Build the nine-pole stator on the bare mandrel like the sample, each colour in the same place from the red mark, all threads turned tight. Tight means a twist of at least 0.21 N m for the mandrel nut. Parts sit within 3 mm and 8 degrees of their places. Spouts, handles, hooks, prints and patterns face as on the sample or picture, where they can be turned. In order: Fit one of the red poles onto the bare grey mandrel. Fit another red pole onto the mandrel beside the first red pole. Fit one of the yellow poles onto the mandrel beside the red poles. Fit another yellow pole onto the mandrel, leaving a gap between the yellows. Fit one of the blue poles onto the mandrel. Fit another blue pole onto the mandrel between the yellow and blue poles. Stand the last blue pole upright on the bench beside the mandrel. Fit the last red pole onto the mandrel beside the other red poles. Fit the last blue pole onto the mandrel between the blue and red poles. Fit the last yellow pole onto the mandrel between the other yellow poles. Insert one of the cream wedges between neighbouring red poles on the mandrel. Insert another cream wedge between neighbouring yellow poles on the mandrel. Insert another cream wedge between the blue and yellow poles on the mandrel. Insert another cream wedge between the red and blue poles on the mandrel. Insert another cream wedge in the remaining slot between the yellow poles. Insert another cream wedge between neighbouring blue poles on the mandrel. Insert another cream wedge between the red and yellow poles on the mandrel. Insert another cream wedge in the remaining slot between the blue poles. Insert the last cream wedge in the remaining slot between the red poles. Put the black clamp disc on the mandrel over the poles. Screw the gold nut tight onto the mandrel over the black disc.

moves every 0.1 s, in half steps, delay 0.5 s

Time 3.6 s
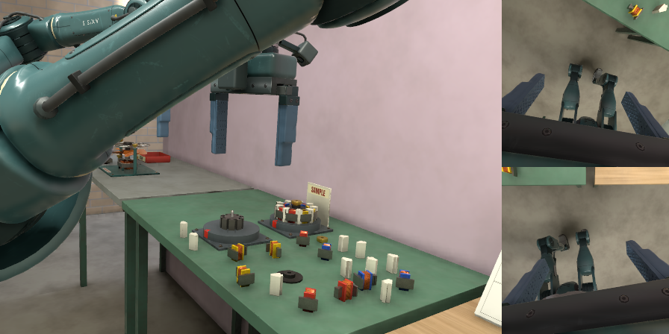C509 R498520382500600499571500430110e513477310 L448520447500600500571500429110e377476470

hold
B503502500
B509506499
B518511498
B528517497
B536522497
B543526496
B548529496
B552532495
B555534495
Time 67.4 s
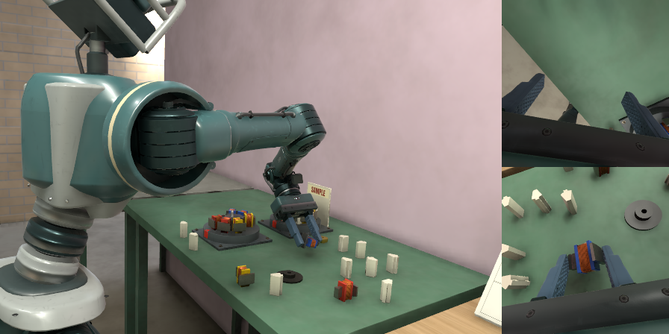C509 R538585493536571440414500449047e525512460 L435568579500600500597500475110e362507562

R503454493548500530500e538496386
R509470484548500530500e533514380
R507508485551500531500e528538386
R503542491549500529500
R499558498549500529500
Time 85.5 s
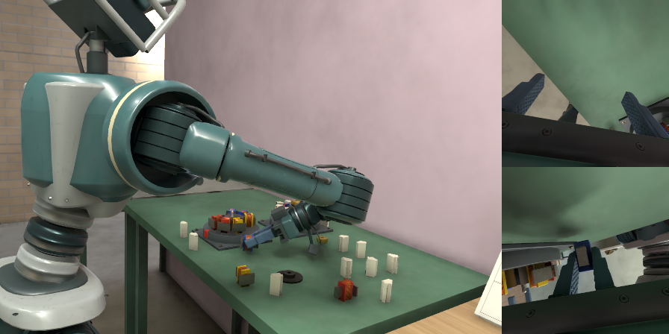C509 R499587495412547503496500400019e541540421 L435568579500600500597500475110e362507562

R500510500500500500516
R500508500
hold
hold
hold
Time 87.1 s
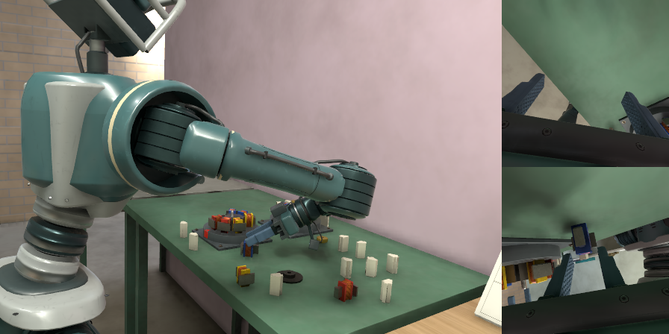C509 R500584494414551504495501400035e542536420 L435568579500600500597500475110e362507562

R568506433486534466500
R568504433483534465500e483468427
R567504432480532468500e482472439
R567504432478532469500
R566506427476532468500
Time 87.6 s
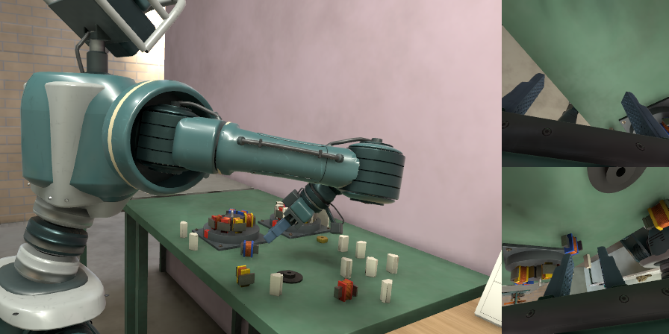C509 R514579481436574520470501405035e545524396 L435568579500600500597500475110e362507562

R565504428474532469500
R563504429473532472500
R560508432473530475500
R542512449479522483500
R526514470488514489500
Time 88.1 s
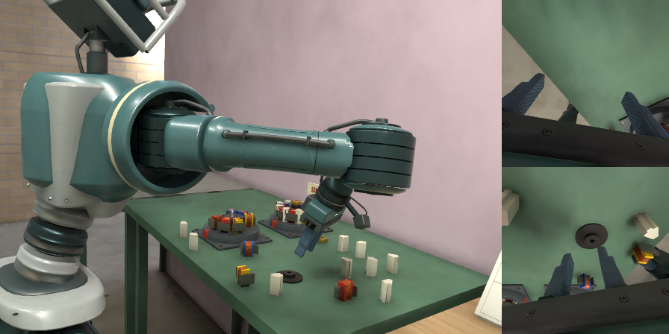C509 R532581462471593521441500419035e540517377 L435568579500600500597500475110e362507562

R511510488494506495500
R502504496
hold
hold
R501512502
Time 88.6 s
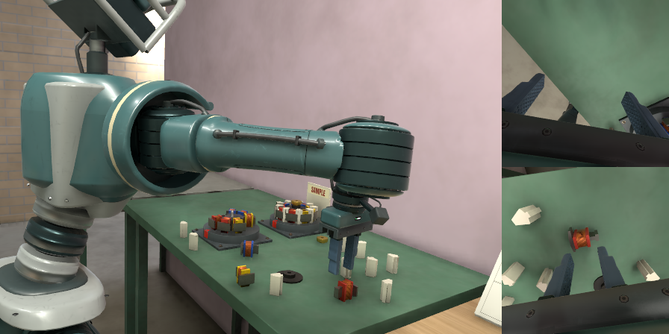C509 R548583444498600503421500438035e536517370 L435568579500600500597500475110e362507562

R502524503
R501524502
R500516500
hold
R500502500
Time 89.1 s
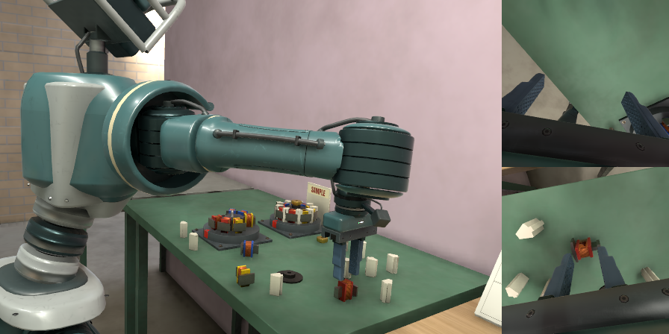C509 R550585442500600500420500441035e536517370 L435568579500600500597500475110e362507562

R500500500500500500465
hold
hold
hold
hold
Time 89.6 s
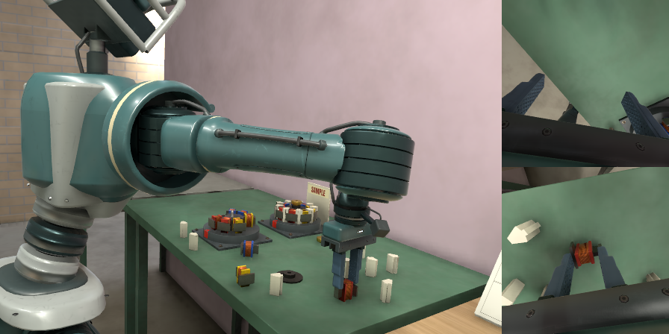C509 R550589443500600500420500440035e537518371 L435568579500600500597500475110e362507562

hold
R499484503500496500500
R498464504500488500500
R489442515500474500500e502480506
R476426529500458500500e507472517
R456426552498446501500
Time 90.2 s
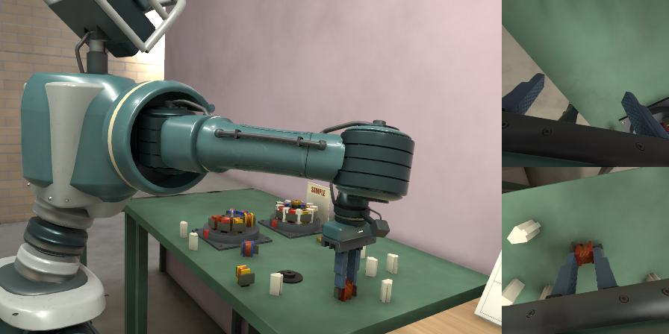C509 R550589443500600500420500440023e537518371 L435568579500600500597500475110e362507562

R440438571498438501500
R431452582500436500500
R427466587500436500500
R423476592500436500500
R421484594500436500500e513476610
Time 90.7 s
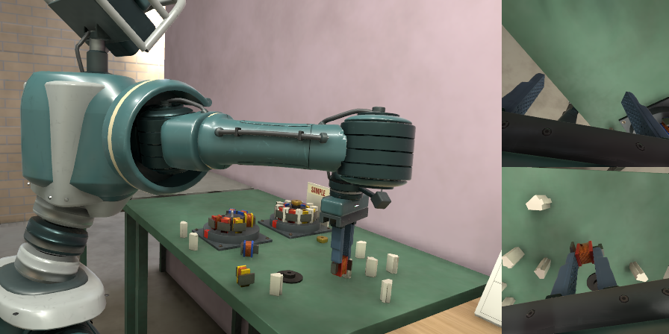C509 R546575447500600500437500422023e538514372 L435568579500600500597500475110e362507563

R422490591501436502500
R422494591501436502500
R422498591500436500500
R421500594502436499500
R421500594503438501500
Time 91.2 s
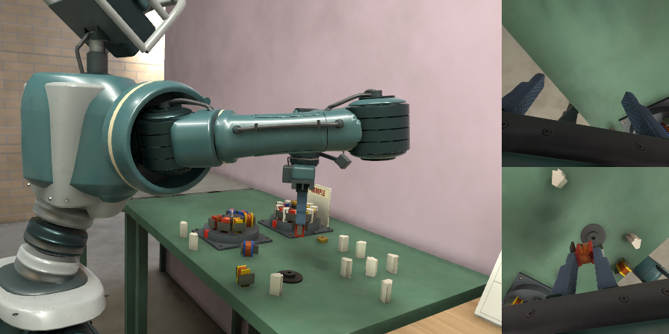C509 R526565471500600499493499400023e545508395 L435568579500600500597500475110e362507562

R422500591500438500500e458494607
R422500591500436500500
R423500592502436499500
R423502590502436499500
R428508586502438499500
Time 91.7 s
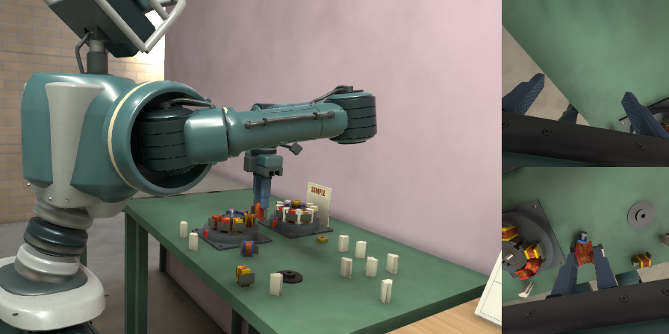C509 R505564496500600500552500415023e542506428 L435568579500600500597500475110e362507562

R440522571500446500500
R458536551500456500500
R479538526503474501500
R496530508503490501500
R501516502
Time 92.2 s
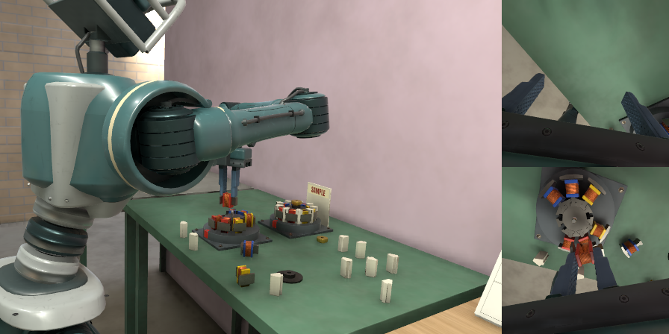C509 R483565521500600500592500460023e527506456 L435568579500600500597500475110e362507563

hold
hold
R501500497
hold
hold
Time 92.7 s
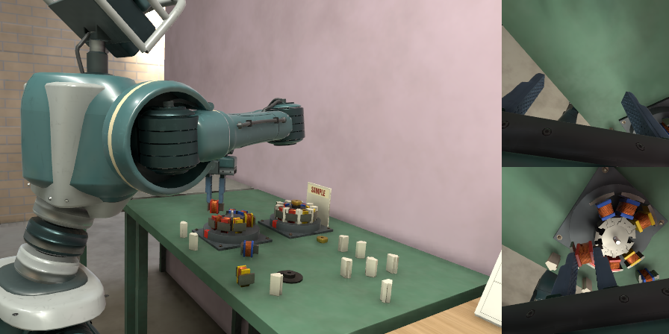C509 R475573530500600500599500487023e517512468 L435568579500600500597500475110e362507563

R503506501498500501500
R504512502
R503514501
R502512499
R500512500
R500514500
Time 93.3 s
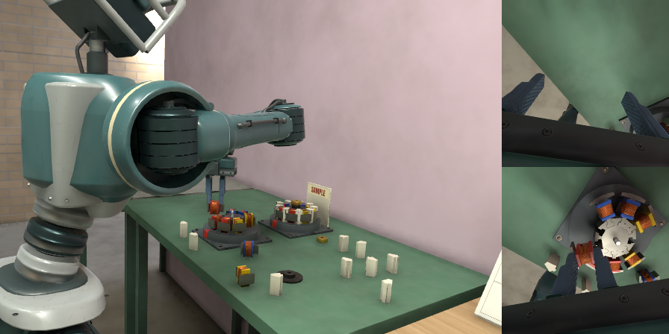C509 R475573530500600500599500486023e517512467 L435568579500600500597500475110e362507562

R500518500
R499522498
R499520498
R499514498498498501500
hold
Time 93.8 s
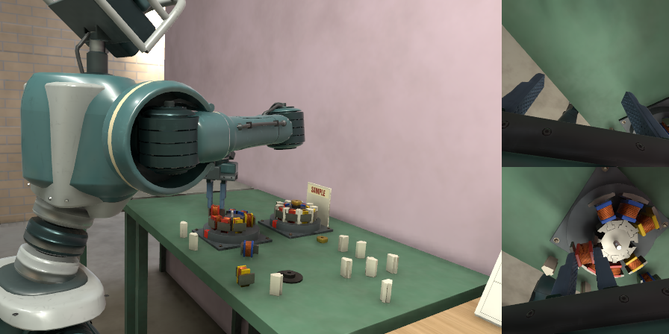C509 R476577530499600500599501486023e517514468 L435568579500600500597500475110e362507562

hold
R500502500500500500512
hold
hold
hold
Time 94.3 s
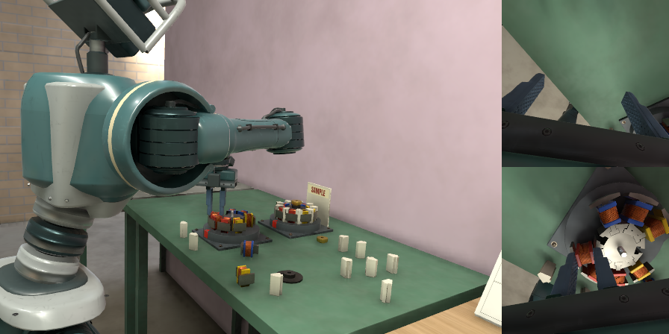C509 R476582530499600500599501487023e517517468 L435568579500600500597500475110e362507562

hold
hold
R500484500
R502468496
R516456477
R531454454500498500500
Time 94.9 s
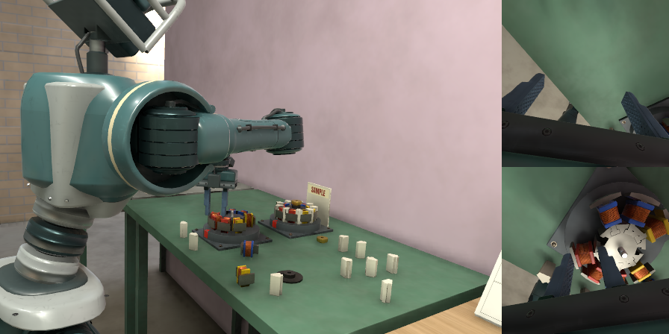C509 R476582530499600499599501487035e517517468 L435568579500600500597500475110e362507562

R551470426500494500500
R565490404500494500500
R569506396500494500500
R567520397497494499500
R557536414497494499500
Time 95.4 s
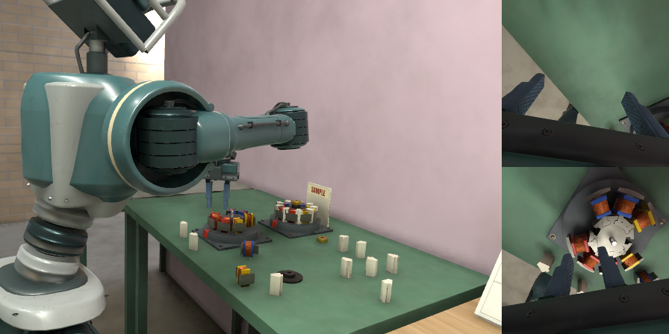C509 R478575527499600500599501488035e519514466 L435568579500600500597500475110e362507562

R545548435
R526548460500496500500e518516459
R510540483
R502524496
hold
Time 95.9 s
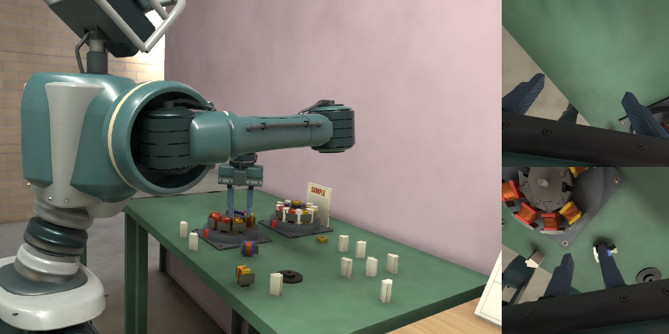C509 R495575501500600500600500493035e537512442 L435568579500600500597500475110e362507562

R500500500
hold
R500502500
R501512502
R503522501
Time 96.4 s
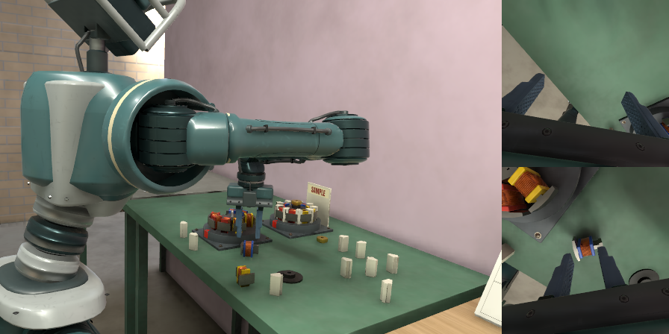C509 R500584494500600501600500495035e542516432 L435568579500600500597500475110e362507563

R502522499499500498500
R500516500
R500508500
hold
hold
R500500500500500500465
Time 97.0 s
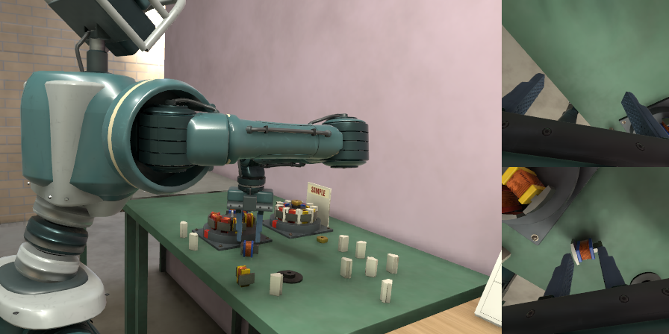C509 R500587494500600500600500495035e542518433 L435568579500600500597500475110e362507563

hold
hold
hold
hold
hold
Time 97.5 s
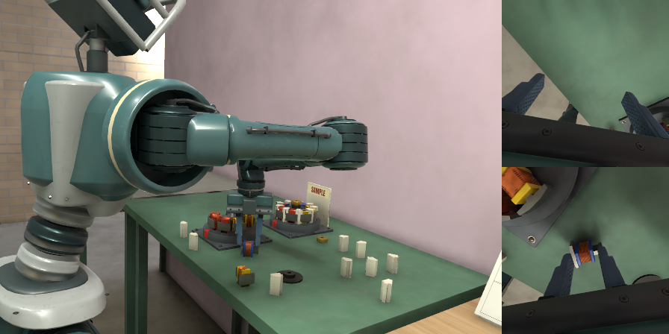C509 R500589494500600500600500495035e541519433 L435568579500600500597500475110e362507563

R499482503500504500500
R498460504500510500500
R495432511501520502500
R489414522501530502500
R475412552500536500500
R463424579500540500500
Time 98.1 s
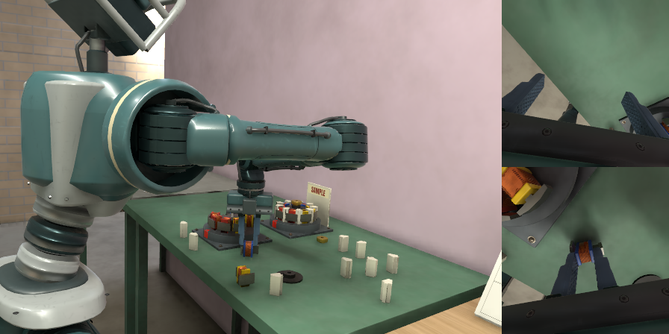C509 R500589494500600500600500495023e541519433 L435568579500600500597500475110e362507563

R452450599500544500500e445466592
R447476610500544500500
R445492614502542499500
R447500610503542498500
R457520588503538501500
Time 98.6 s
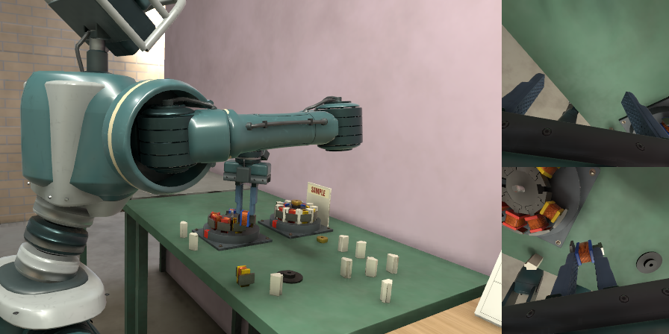C509 R497569502500600500596500470023e539510438 L435567579500600500597500475110e362507563

R470540562503530501500
R487544534502518499500
R498536511502508499500
R501522502
R502508499
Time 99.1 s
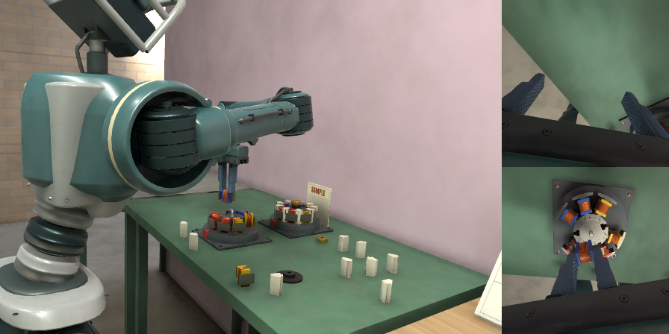C509 R482564531500600499576499435023e520506464 L435568579500600500597500475110e362507563

hold
hold
hold
hold
hold
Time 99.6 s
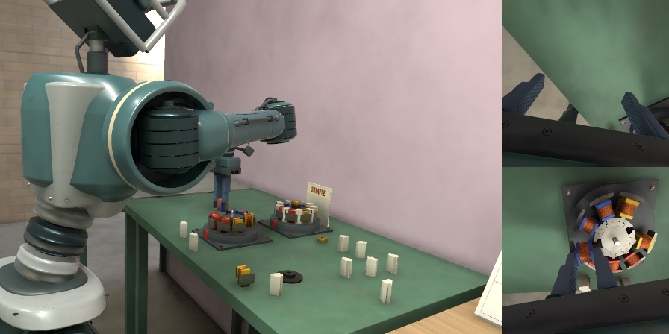C509 R479573537500600500567500426023e512512471 L435568579500600500597500475110e362507563

R502500499
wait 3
R500506500498500501500
R500510500
R499512498497500499500
R499512498
R500514500
R500516500
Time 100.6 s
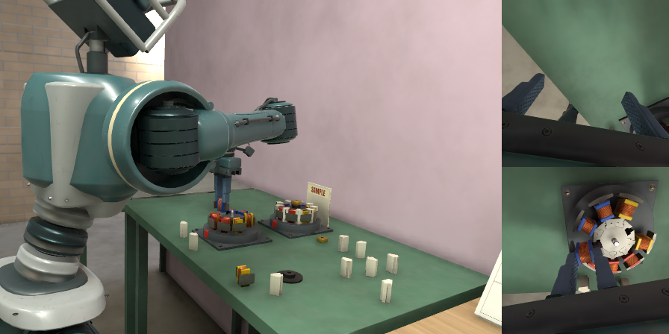C509 R480573537500600500568500426023e513512470 L435568579500600500597500475110e362507562

R500518500
R500520500
R500518500
R500514500
R500508500
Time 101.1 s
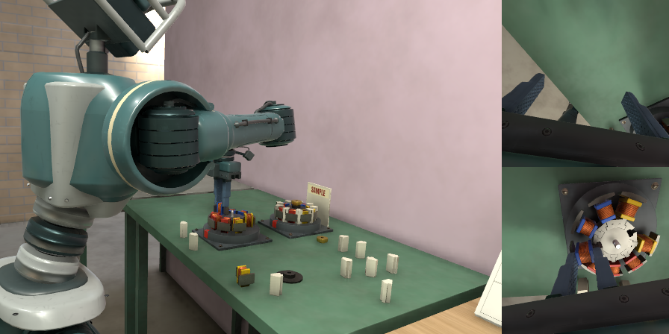C509 R479577537500600498568499426023e512514471 L435568579500600500597500475110e362507562

hold
hold
R500502500500500500512
hold
hold
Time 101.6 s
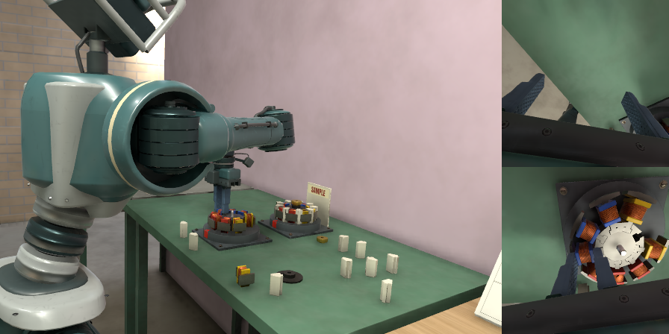C509 R479582537500600498567499426023e512516471 L435568579500600500597500475110e362507562

hold
hold
hold
R500486500 L507494485500502500460
R503470498 L516488470500506500460
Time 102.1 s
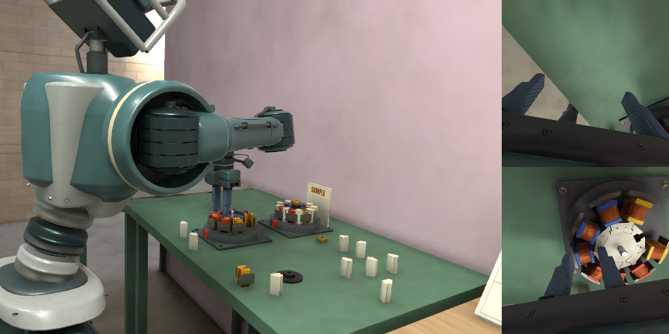C509 R479582537500600498567499426035e512517471 L435568579500600500597500475110e362507562

R516456484501510502500 L528488446500510500460
R532450466501520502500 L540492424500514500460
R554456445500528500500 L549496405500518500460
R571470427498532501500 L553498397500520500460e560472512
R579482418498534501500 L555498394500520500466e571468511
R583490416500536500500 L557498392500520500500e580470510
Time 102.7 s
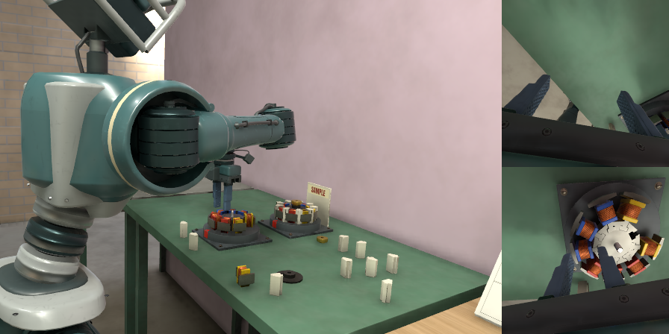C509 R480578537500600498567499426035e512515471 L437566574500600500596500473091e362507563

R582496414500536500500 L555500394497520499500e591474505
R582498414500534500500 L553500395497520499500e598474498
R584500415498534501500 L555500394500520500500
R584502415498534501500 L555502394500520500500
R584502415500534500500e527498399 L557504392499520498500
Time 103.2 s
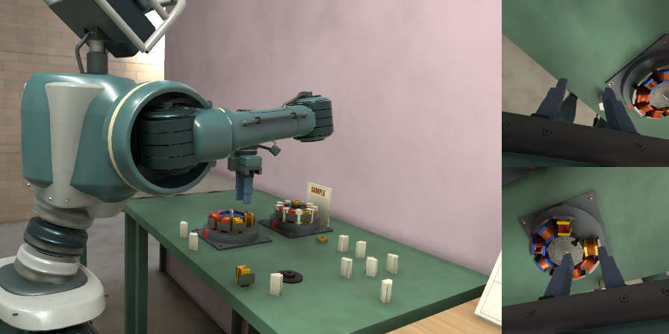C509 R498569519499600499543499410035e529508455 L451565547500600501590500456046e376501566

R583502416499534498500e518496400 L555504394499520498500
R582504414499534498500e510500403 L555506394499520498500
R583506416500536500500 L555508394500520500500
R583508416500536500500 L555510394500520500500
R583510413499534498500 L555514394499520498500e595506429
